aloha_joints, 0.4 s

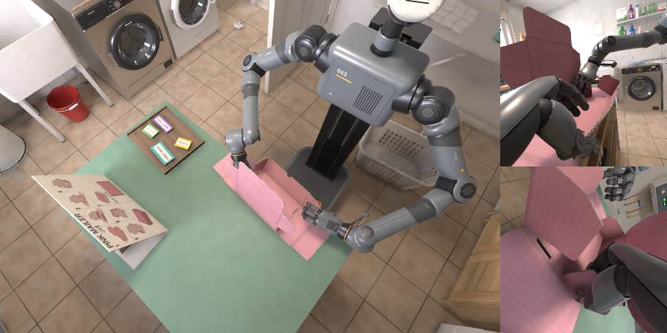R joints 5 51 -29 113 60 -45 -61, 521 -194 25, 46 -4 -89, 11 99 1, 0, tips 16 39 122, 24 52 125, 6 52 124, -13 52 120. L joints 16 54 -35 97 131 -57 -59, 434 108 60, -30 -63 -71, -44 76 -48, 46, tips 17 -15 123, 26 -78 124, 6 -78 124, -15 -79 121. Torso joints 757. Base. Camera 834 98 1124, -33 -26 -91, -61 79 -1
[0.280, 0.947, -0.614, 1.691, 2.283, -0.989, -1.030, 0.48, 0.017, -0.015, 0.123, 0.026, -0.078, 0.124, 0.006, -0.078, 0.124, -0.015, -0.079, 0.121, 0.087, 0.882, -0.510, 1.981, 1.049, -0.787, -1.073, 0.00, 0.016, 0.039, 0.122, 0.024, 0.052, 0.125, 0.006, 0.052, 0.124, -0.013, 0.052, 0.120, 0.757, 0.000, 0.000, 0.000]

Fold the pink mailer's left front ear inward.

[0.415, 0.878, -0.640, 1.679, 2.185, -0.978, -1.114, 0.48, 0.017, -0.016, 0.123, 0.026, -0.078, 0.124, 0.006, -0.079, 0.124, -0.016, -0.078, 0.121, 0.100, 0.872, -0.524, 1.944, 1.066, -0.790, -1.090, 0.00, 0.020, 0.061, 0.113, 0.023, 0.036, 0.118, 0.006, 0.047, 0.122, -0.013, 0.051, 0.120, 0.756, 0.000, 0.000, 0.000]
